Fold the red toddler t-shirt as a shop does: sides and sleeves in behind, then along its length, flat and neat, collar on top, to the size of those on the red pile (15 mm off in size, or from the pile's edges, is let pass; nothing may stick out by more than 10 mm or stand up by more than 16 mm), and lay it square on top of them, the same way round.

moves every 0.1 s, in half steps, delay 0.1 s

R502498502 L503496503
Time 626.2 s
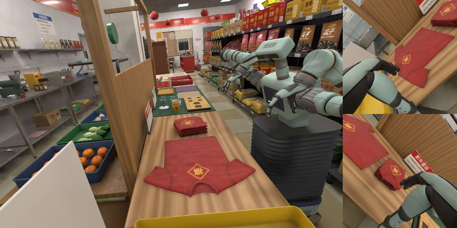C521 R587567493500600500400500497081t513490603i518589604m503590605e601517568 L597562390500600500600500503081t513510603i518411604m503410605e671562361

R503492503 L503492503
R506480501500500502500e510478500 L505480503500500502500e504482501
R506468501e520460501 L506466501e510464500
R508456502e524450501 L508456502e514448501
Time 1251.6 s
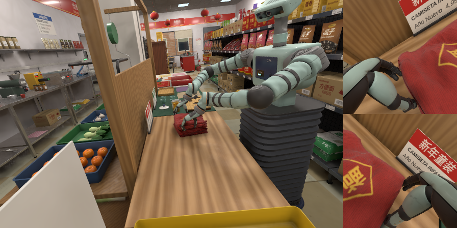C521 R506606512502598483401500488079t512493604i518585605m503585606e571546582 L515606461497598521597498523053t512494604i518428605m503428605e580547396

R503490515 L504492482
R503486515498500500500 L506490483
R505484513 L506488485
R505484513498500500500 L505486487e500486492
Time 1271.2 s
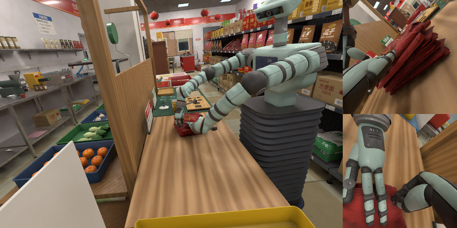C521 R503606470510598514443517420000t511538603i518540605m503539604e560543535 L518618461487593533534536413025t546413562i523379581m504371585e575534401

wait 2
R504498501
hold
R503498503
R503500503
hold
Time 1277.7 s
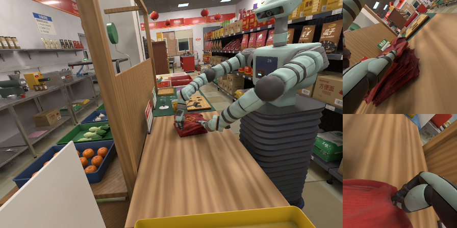C521 R503611471510598514443517420000t511538603i518540605m503539604e561545535 L537619464486593533535536413025t546413562i522379581m504371585e583537387

L521496507
L521498507
L521498507
L519498506
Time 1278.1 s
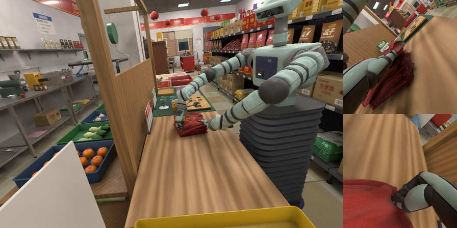C521 R503611471510598514443517420000t511538603i518540605m503539604e561545535 L541619465486593533535536413025t546413562i523379581m504371585e585539384

L517496506
L516498504
L512498503
hold
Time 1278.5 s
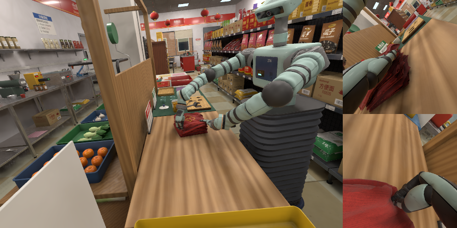C521 R503611471510598514443517420000t511538603i518540605m503539604e561545535 L544619466486593533534536413025t546413562i523379581m504371585e587541383

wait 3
L502496502
L501496504
hold
hold
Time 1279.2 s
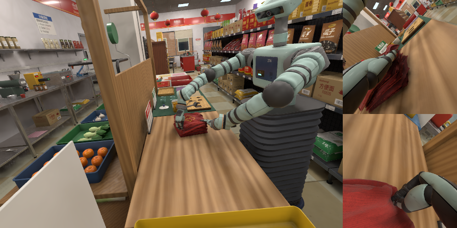C521 R503611471510598514443517420000t511538603i518540605m503539604e561545535 L544619467486593533534536413025t546413562i523379581m504371585e587541383

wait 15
R502490500 L506494501
R502484500 L508488502
R502476502 L510482500498500498500
R502470502 L510478500
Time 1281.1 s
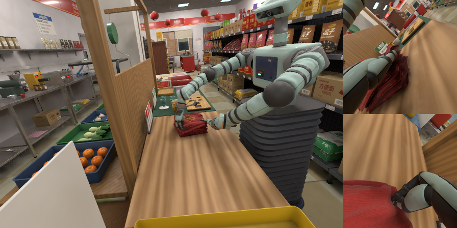C521 R503609471510598514443518420000t511538603i518540605m503539604e560544536 L545617466486593533535536413025t546413562i523379581m504371585e587540382

R504468501 L507474497498500500500
R504466501 L503472495
R502466502 L496468491498502500500
R502468500 L491466488
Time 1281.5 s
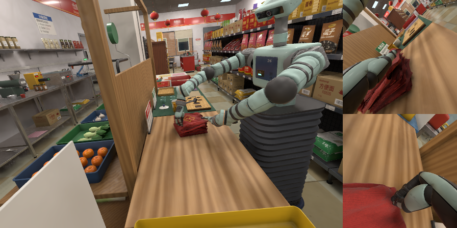C521 R503602471510598514443517420000t511538603i518540605m503539604e559541537 L546612465487594532535534413025t546413562i523379581m504371585e587533380

R502470500498500500500 L485466484498500500500
R502472502498500502500i498486492m501495496 L483470484
R503472503 L483478484498500500500
R504472501498502502500i498486493 L482484481
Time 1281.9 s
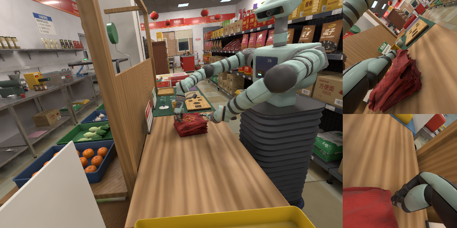C521 R503597471509599513443516420000t512538603i518540605m505539604e558538539 L542606461488594531534533412025t546413562i523379581m504371585e585524381

R502472498498504500500t502513495i498490496m499496498 L482490481498500500500e485466521
R502474498500506500500t501504498i499496498m498500500 L482492481e485472521
R504476499500508502500t500499500i500498500m498502501 L478494481498500500500e487478520
R504476499498510502500m498502501 L478494481e487484520
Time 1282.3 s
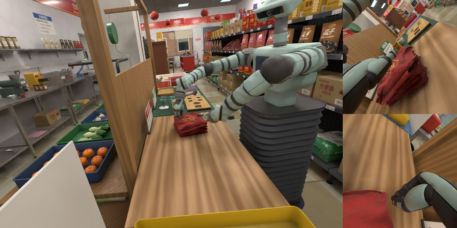C521 R503592470509599512440516422000t512536603i518541605m504540605e558535540 L537604457488595530535533412025t546413562i523379581m504371585e583518385

R505474497498514500500t500500499i501500500 L476494480498500500500e490488516
R506478499500516500500 L476496480e487492520
R505480497500516502500 L476496480e490490518
R505480497500516502500m500499500 L477494482e490496516
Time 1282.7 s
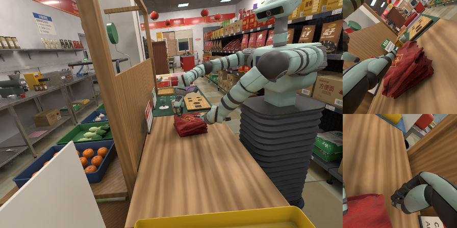C521 R503587469510599511432515428000t512535603i519542606m502542605e557532541 L532604452489595530535532412025t546413562i523379581m504371585e581516388

R505484497500512500500t501501500i499498500m501499500 L483496486e493498513
R504488499500508500500t501502500 L488498491498500500500e493502511
L495498497
R503496503500502500500m500499499 L500496500
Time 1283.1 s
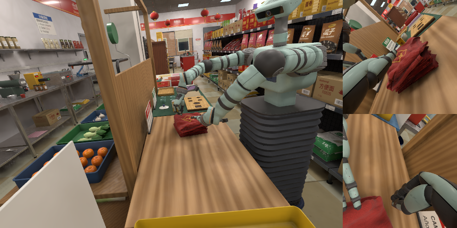C521 R504585468510599510426514434000t512535603i518541605m503541606e557530541 L528604449489595529535531411025t546413562i523379581m504371585e580515389

Rm500499499
hold
L502498500
L501500496
L498502489502502500500
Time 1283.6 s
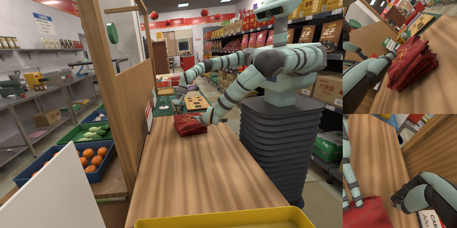C521 R504585468511599510426514435000t512535603i518541605m503541605e557530541 L527604449489595529535531411025t546413562i523379581m504371585e580515389

L494506482503504503500
L490510479503504503500
L490514479504506501500
L490516481504506501500
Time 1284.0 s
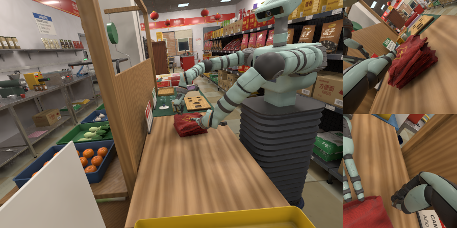C521 R504585468511599510426514435000t512535603i518541605m503541605e557530541 L526606445489594532532534411025t546413562i523379581m504371585e580519389

L491518488503504503500e497534505
L490520491503504503500e499540504
L491522496504504501500
L492524500504504501500
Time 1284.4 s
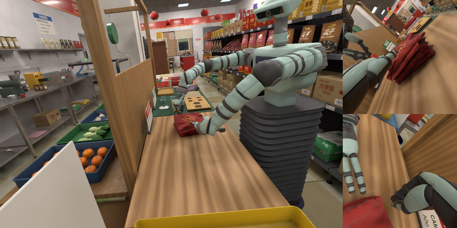C521 R504585468511599510426514435000t512535603i518541605m503541605e557530541 L523611442489593535528537411025t546413562i523379581m504371585e579527390

L493524503502504502500
L495522503502504502500
L497516503
Rt500502499 L499510504
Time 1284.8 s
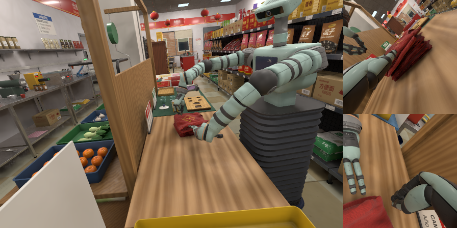C521 R504585468511599510426514435000t512535603i518541605m503541605e557530541 L521617442490592537525539411025t546413562i523379581m504371585e578533394

L502504502
hold
L502496502502500500500
hold
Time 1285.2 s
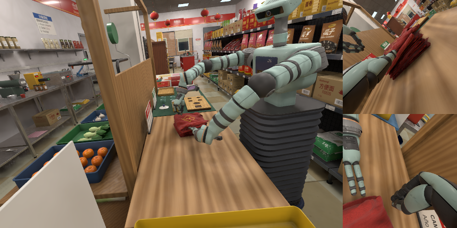C521 R504585468511599510426514435000t511535603i518541605m503541605e557530541 L521618442489592538525539411025t546413562i523379581m504371585e578535394

L502496502500500500500
hold
L503498503
L503500503
L501500504
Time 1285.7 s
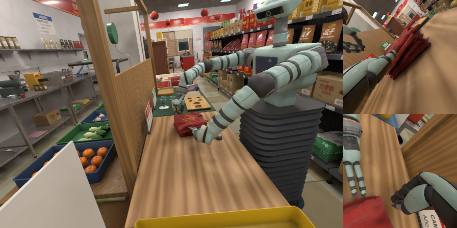C521 R504585468511599510426514435000t511535603i518541605m503541605e557530541 L521618443489592538525539411025t546413562i523379581m504371585e578535394

L501500506
L501502506
L501502506
L503502507
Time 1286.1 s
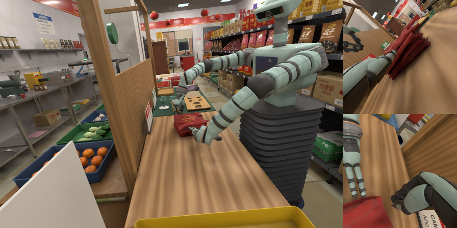C521 R504585468511599510426514435000t511535603i518541605m503541605e557530541 L520619444490592538525539411025t546413562i523379581m504371585e578536395

L502500509498500500500
L500500508
L500500508
L502502509
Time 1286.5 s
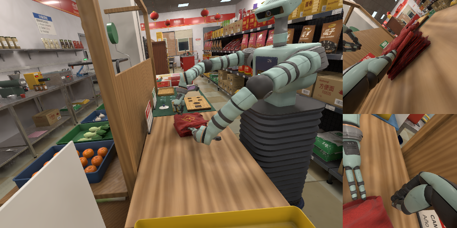C521 R504585468511599510426514435000t511535603i518541605m503541605e557530541 L520620445490592537525539411025t546413562i523379581m504371585e577537397

L502500509
Rt501502500 L500500508
L500500508
L502498509
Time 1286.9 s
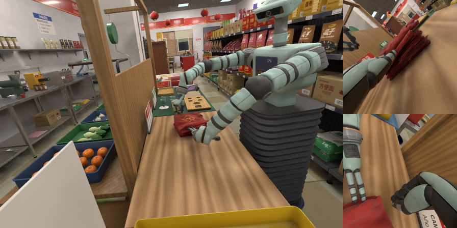C521 R504585468511599510426514435000t511534603i518541605m503541605e557530541 L520621447490592537525539411025t546413562i523379581m504371585e577538398

Rt501502499 L502498509
L502498511
L502498511
L502496509
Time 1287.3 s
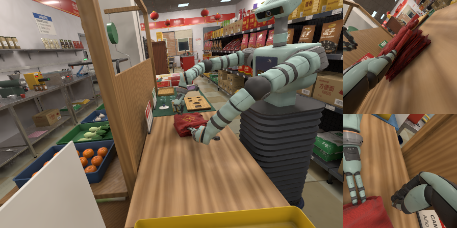C521 R504585468511599510426514435000t511534603i518541605m503541605e557530541 L519622448490592537525539411025t546413562i523379581m504371585e577538399

L500496508
L500496508
L502496509
L502496511
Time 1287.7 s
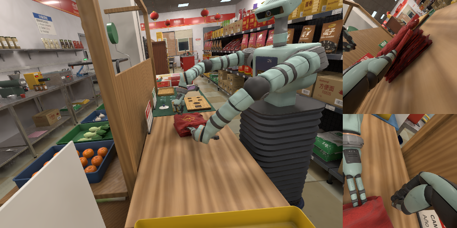C521 R504585468511599510426514435000t511534603i518541605m503541605e557530541 L519622450490592537525539411025t546413562i523379581m504371585e576538399

L502498509
L503498507
L503496505
hold
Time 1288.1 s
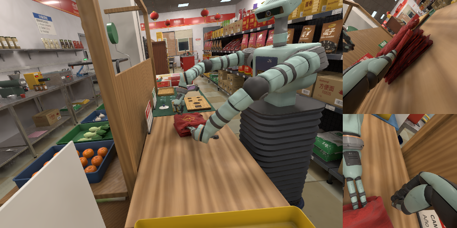C521 R504585468511599510426514435000t511534603i518541605m503541605e557530541 L519622451490592537525539411025t546413562i523379581m504371585e576539400

L502496502
hold
hold
hold
L502498500
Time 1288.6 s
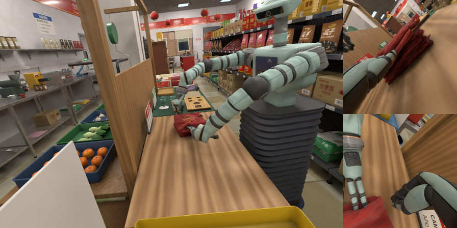C521 R504585468511599510426514435000t511534603i518541605m503541605e557530541 L519622451490592537525539411025t546413562i523379581m504371585e576539400

L502500500
L503502503
L503502503500500502500
L501502504
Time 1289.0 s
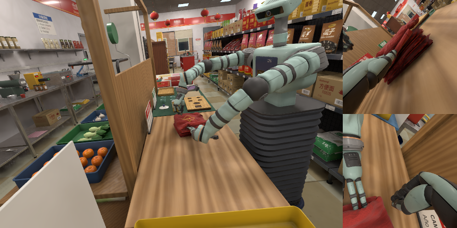C521 R504585468511599510426514435000t511534603i518541605m503541605e557530541 L519623452489592537524539411025t546413562i523379581m504371585e576540400

L501502504
L503502507
L502500509
L502498509
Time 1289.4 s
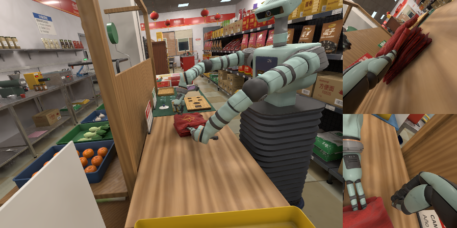C521 R504585468511599510426514435000t511534603i518541605m503541605e557530541 L519624453489592537524539411025t546413562i523379581m504371585e576541401

L502498509
L502498511m500501501
L502498511
L502496509500500500500
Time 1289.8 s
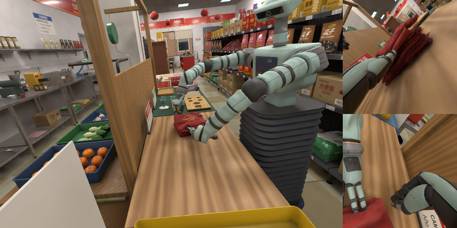C521 R504585468511599510426514435000t511534603i518541605m503541605e557530541 L518624455489592537524539411025t546413562i523379581m504371586e576541402

L501496506
L501496506
hold
hold
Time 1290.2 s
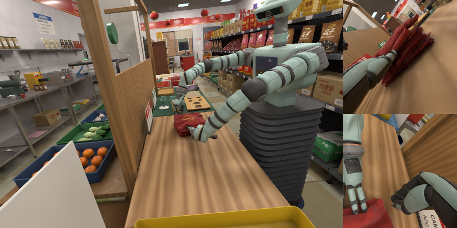C521 R504585468511599510426514435000t511534603i518541605m503541605e557530541 L518624455489592538524539411025t546413562i523379581m504371586e576541403

hold
Li499501500
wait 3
Li500501501
hold
Li501500501
hold
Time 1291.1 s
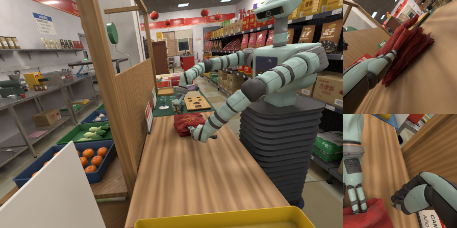C521 R504585468511599510426514435000t511534603i518541605m503541605e557530541 L518624455489592538524539411024t546413562i522380581m504371586e576541403

hold
hold
hold
L503496505
L503492505
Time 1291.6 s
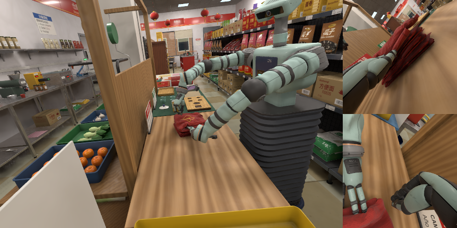C521 R504585468511599510426514435000t511534603i518541605m503541605e557530541 L518623456489592538524539411024t546413562i523380582m504371586e576541403

L503490505m500500499
L502488502
L502486498
L503486495i500500499m500499500
